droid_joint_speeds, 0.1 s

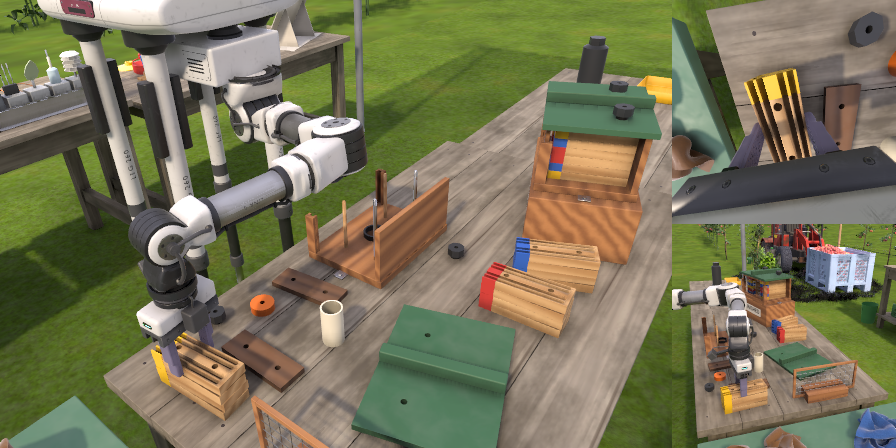R joints 13 98 92 87 82 88 75, 557 -475 72, 0 0 -100, -10 99 0, 55. Torso joints 571. Base. Camera 1127 -766 672, -55 64 -53, 77 63 -5

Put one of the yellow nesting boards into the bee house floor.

[-0.18, 0.16, -0.16, 0.19, -0.16, 0.14, -0.03, 0.60, -0.001, 0.000, 0.000, 0.00]
